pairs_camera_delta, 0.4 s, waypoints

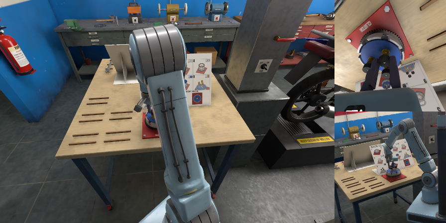R -80 -4 756, -1 74 68, -97 -16 17, 24. Head -40 42. Camera 610, 0 -74 -67

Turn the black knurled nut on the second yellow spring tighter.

position x=+9 y=-2 z=+4 rotation rx=-0.3 ry=+40.0 rz=+36.0 grip=-9 | head pan=+0.2 tilt=+0.0
